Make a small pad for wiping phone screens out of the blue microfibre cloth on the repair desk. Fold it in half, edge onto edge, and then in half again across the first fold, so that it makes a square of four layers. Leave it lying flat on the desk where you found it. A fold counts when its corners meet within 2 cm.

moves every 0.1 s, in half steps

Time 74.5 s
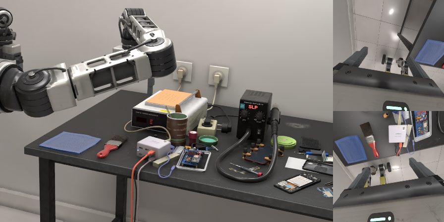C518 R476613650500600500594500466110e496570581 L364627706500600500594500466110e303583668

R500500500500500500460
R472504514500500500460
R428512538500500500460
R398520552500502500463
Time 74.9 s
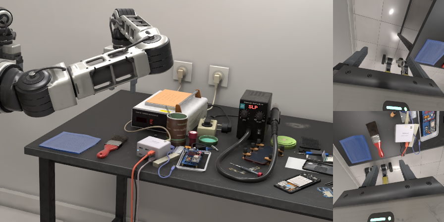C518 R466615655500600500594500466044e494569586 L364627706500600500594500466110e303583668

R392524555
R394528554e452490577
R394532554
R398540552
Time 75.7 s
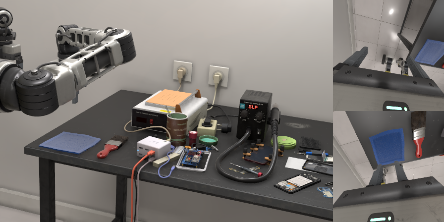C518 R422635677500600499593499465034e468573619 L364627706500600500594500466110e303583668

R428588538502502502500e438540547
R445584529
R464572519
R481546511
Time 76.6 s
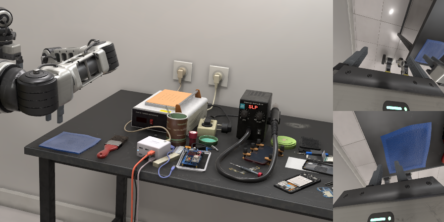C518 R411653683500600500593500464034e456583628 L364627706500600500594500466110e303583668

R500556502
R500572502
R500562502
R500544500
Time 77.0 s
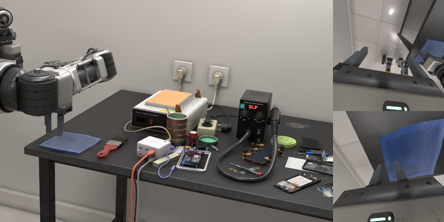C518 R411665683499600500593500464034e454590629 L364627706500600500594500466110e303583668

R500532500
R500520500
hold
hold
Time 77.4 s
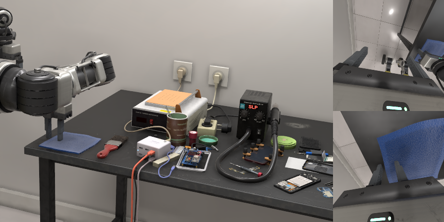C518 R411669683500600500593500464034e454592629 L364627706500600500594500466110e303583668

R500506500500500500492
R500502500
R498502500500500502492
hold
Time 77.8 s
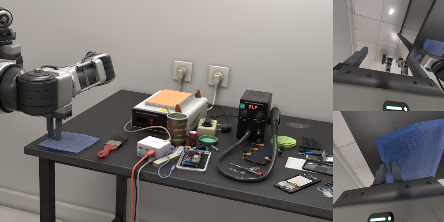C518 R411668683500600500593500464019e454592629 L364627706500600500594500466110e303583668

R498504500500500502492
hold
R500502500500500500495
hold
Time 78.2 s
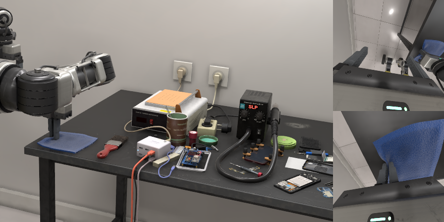C518 R411668683500600500593500464006e454592629 L364627706500600500594500466110e303583668

R500504498500500500497
hold
hold
R504478497501500506500
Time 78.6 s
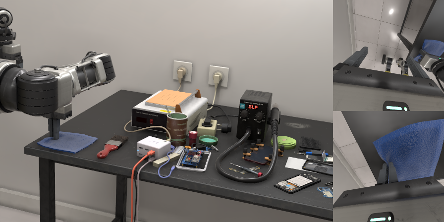C518 R411668683500600501593500464004e454592629 L364627706500600500594500466110e303583668

R509454495504500512500
R521446491507500519500
R530454486509500523500
R542470482509500525500
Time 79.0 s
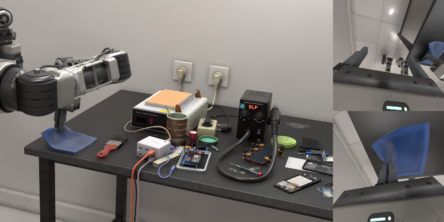C518 R416658681486599506592516464004e466588623 L364627706500600500594500466110e303583668

R548484480510500527500
R547502478510500527500
R547518478510500527500
R544526480509500525500
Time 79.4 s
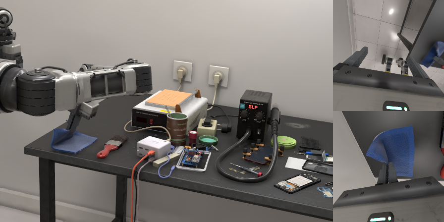C518 R427659676466593514587536466004e482592610 L364627706500600500594500466110e303583668

R542530482509500525500
R540524483509500523500
R540518483507500521500e530522452
R525508491
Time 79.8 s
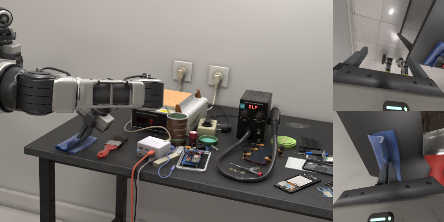C518 R436664672452586519580552469004e490599599 L364627706500600500594500466110e303583668

R510504497503500504500
hold
hold
hold
hold
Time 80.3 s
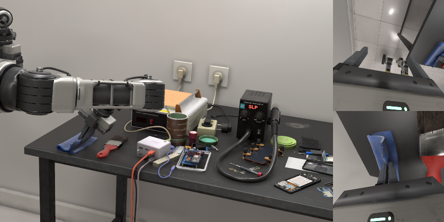C518 R436664672451585519579552469004e491600597 L364627706500600500594500466110e303583668

hold
R500500500500500500532
hold
hold
hold
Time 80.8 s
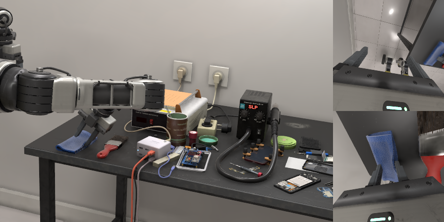C518 R436664672452585519580552469036e491599598 L364627706500600500594500466110e303583668

R506494497
R521480491
R533466488497500494500
R535456487494500485500
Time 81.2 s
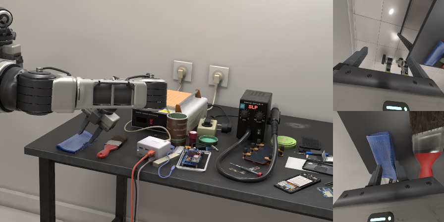C518 R440660671453586519580551469036e492597595 L364627706500600500594500466110e303583668

R526456495487514481500
R517464506480540485500
R507476519474558489500
R498484529475564491500
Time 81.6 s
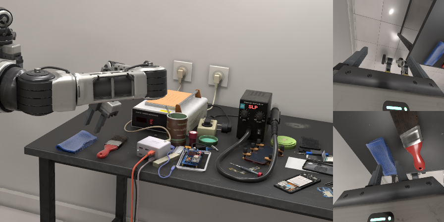C518 R444652672467593516574536443036e491590598 L364627706500600500594500466110e303583668

R496490533474564489500e466470549
R494492533474564489500e462468547
R492494531477564491500
R492498531477564491500
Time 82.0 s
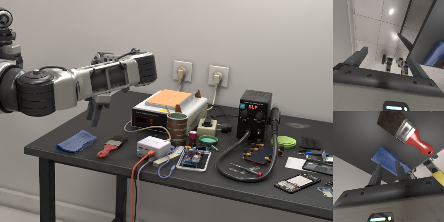C518 R442650679481598510540517410036e483584608 L364627706500600500594500466110e303584668

R492500531476564489500
R490502532474564489500
R490504530474564489500
R490508528477564491500
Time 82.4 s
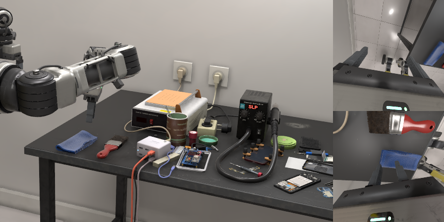C518 R441651685491600498493497400036e470583620 L364627706500600500594500466110e303583668

R491510523481556490500
R494512517483544492500
R495510509489530495500
R498506502496514499500
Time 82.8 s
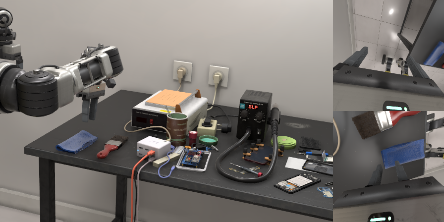C518 R439653689494599487459486410036e459586627 L364627706500600500594500466110e303583668

hold
hold
R496532503500496500503
R494562503500494500500
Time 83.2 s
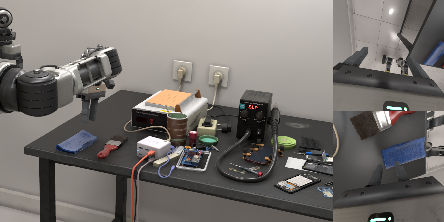C518 R439655689494599487459486410036e458588627 L364627706500600500594500466110e303583668

R496568503
R500552502502498500500
R500538500
R500524500
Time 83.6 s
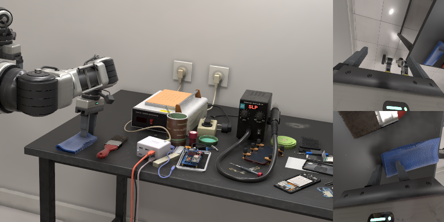C518 R438667690494599487461486409039e456595628 L364627706500600500594500466110e303583668

R500512500
hold
hold
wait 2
R500506500498500500492
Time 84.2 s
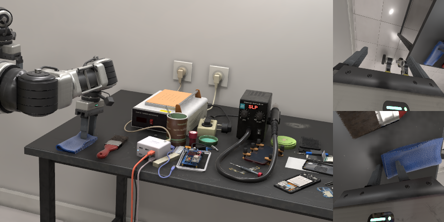C518 R438668690494599488461486409039e455596628 L364627706500600500594500466110e303583668

hold
R500504498500500500492
hold
R500504500500500500492
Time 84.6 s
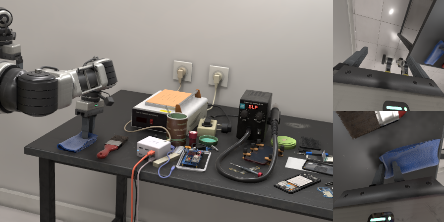C518 R438668690494599487461486409023e455596628 L364627706500600500594500466110e303583668

hold
R502506500500500500493
hold
R502506500500500500496
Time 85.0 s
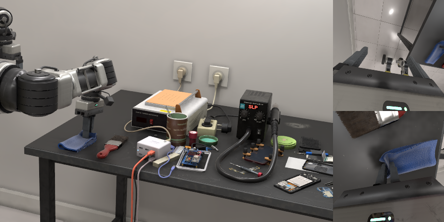C518 R438668689494599487461486409010e455596628 L364627706500600500594500466110e303583668

hold
R502508502500500500497
hold
R502508500
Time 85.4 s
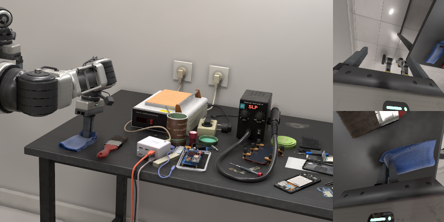C518 R438668690494599487461486409006e455596628 L364627706500600500594500466110e303583668

hold
hold
R502484498508500497500
R499460492515500492500
R494446483523500489500
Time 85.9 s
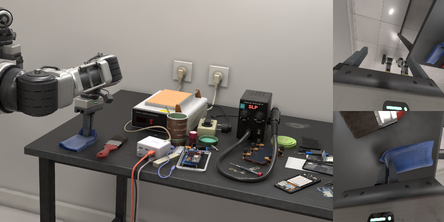C518 R438664689497600492461492408006e460591626 L364627706500600500594500466110e303583668

R488446471529500488500e560426462
R484460458531500488500
R479474444532500486500
R476492439532500486500
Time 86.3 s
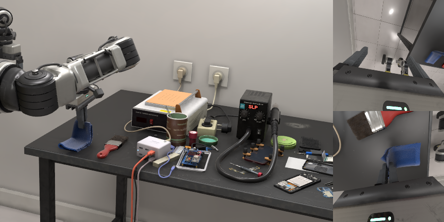C518 R435655680507598516461517410006e472576618 L364627706500600500594500466110e303583668

R476506439532500486500
R477522447532500486500
R480532454533500488500
R485532466529500488500
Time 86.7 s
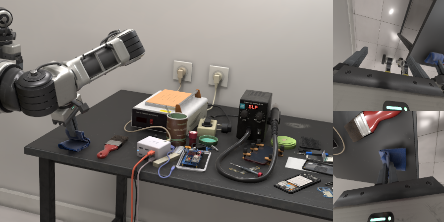C518 R430659668517590539464543417006e474573615 L364627706500600500594500466110e303583668

R491526477527500488500
R492514489517500494500
hold
hold
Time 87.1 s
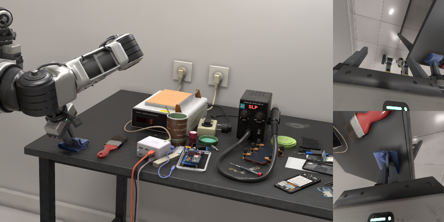C518 R428662665521584550467554423006e473576617 L364627706500600500594500466110e303583668

hold
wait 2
R500500500502500500530
hold
hold
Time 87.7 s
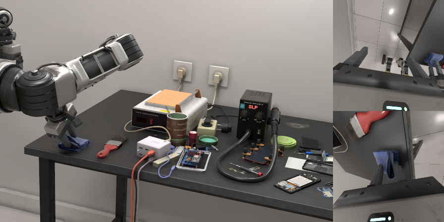C518 R428662665521584551467555423036e473576617 L364627706500600500594500466110e303583668

hold
hold
R497492490488500504500
R491482475475500509500
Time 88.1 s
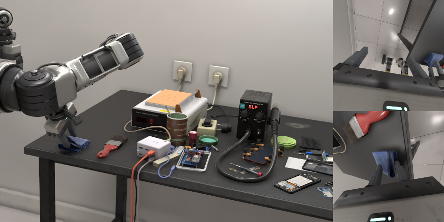C518 R428661664520587546466550420036e473575616 L364627706500600500594500466110e303583668

R482470470468500514500
R478466473464500515500
R476478487464500515500
R474498499464500517500
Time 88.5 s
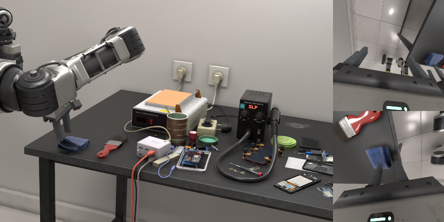C518 R423656659509597521462523411036e474570614 L364627706500600500594500466110e303583668

R478522505464500517500
R486540504466500515500
R494548503475500509500
R498546502
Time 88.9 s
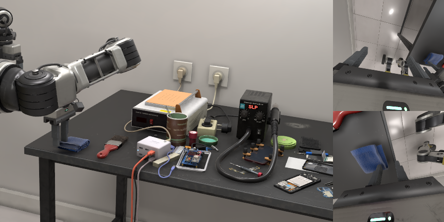C518 R421664660500600500460500408036e471579618 L364627706500600500594500466110e303583668

R502506500
R502454500e507470489
R500448500e505466489
R500476498e501486496
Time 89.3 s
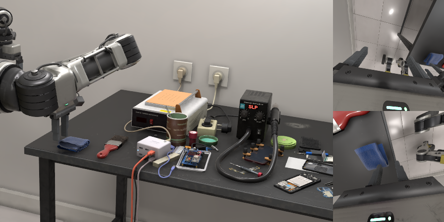C518 R421658660500600500461500408036e472576618 L364627706500600500594500466110e303583668

Re502496498
hold
hold
R499466496500500500540
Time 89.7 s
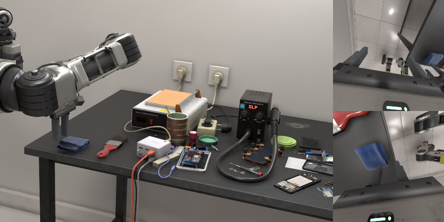C518 R421657660500600500460500408036e472575617 L364627706500600500594500466110e303583668

R501432490500500500540
R501422478500500500540
R502432467500500500540
R503446465498500500534
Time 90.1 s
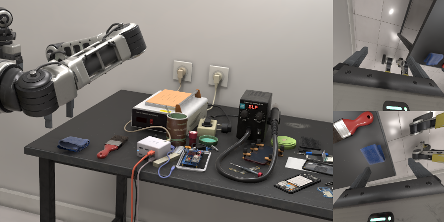C518 R421642655500600501461501408110e475568612 L364627706500600500594500466110e303583668

R502462469
R502482484
R499496494500500500500
R500500500
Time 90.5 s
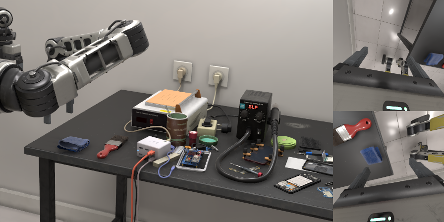C518 R421638651500600500460500408110e477565609 L364627706500600500594500466110e303583668

hold
hold
hold
hold
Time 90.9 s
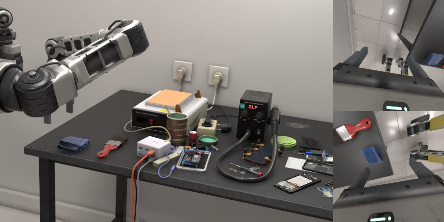C518 R421638652500600500460500408110e477565609 L364627706500600500594500466110e303583668

hold
hold
hold
hold
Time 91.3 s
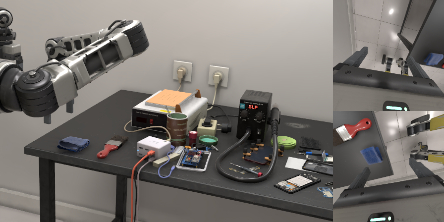C518 R421638652500600500460500408110e477565609 L364627706500600500594500466110e303583668

done
